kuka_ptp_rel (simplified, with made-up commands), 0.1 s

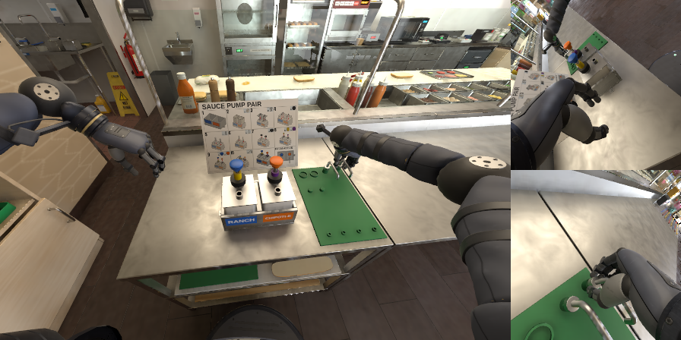R joints 87 32 -105 62 57 -73 95, 702 -333 47, 0 0 -100, 58 -81 0, 15, tips 16 34 123, 21 64 125, 3 65 126, -12 59 122, -28 61 109. L joints 98 76 -85 102 126 -82 -57, 441 322 232, -1 0 -100, -10 100 0, 44, tips 15 -17 124, 23 -76 126, 6 -77 125, -10 -40 66, -21 -39 59. Torso joints 648. Base. Camera 132 4 562, 71 4 -71, 6 -100 0

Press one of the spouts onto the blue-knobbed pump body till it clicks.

R: PTP_REL {A1 0.96, A2 0.47, A3 0.52, A4 0.94, A5 0.26, A6 -1.19, A7 -0.44}
R: GRIP(0.0)
L: PTP_REL {A1 0.00, A2 -0.08, A3 -0.01, A4 -0.05, A5 -0.02, A6 0.00, A7 0.02}
L: GRIP(44.1)
